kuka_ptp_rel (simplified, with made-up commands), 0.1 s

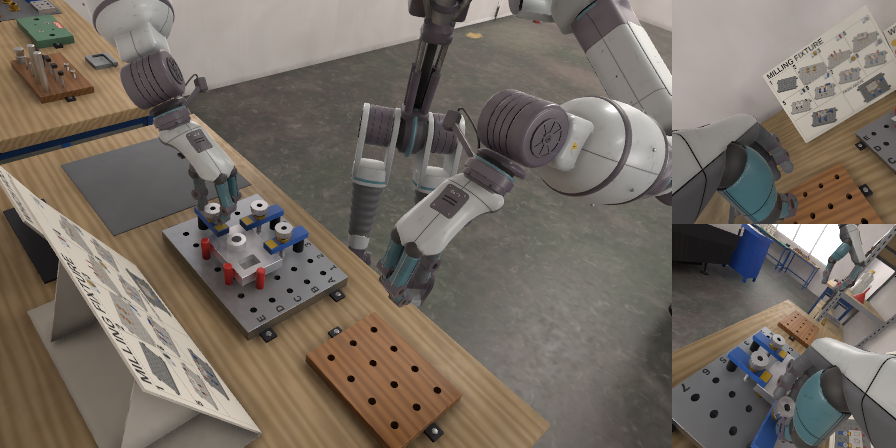R joints 22 99 -49 122 112 -24 -48, 402 -424 100, 0 1 -100, 61 79 1, 22, tips 13 36 152, 35 76 154, 9 82 155. L joints 69 25 -61 103 53 -74 22, 666 -85 227, 0 0 -100, -71 71 0, 28, tips 22 -34 153, 34 -82 155, 9 -82 154. Torso joints 563. Camera 1188 -231 755, -76 4 -64, -4 99 12

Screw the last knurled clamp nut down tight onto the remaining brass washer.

R: PTP_REL {A1 -0.54, A2 0.25, A3 0.18, A4 0.32, A5 -2.02, A6 1.10, A7 3.10}
R: GRIP(7.0)
R: SET_thumb({thumb_x 1.5, thumb_y -0.7, thumb_z -1.2})
L: PTP_REL {A1 -0.02, A2 -0.01, A3 -0.01, A4 -0.07, A5 0.02, A6 0.03, A7 -0.04}
L: GRIP(27.5)
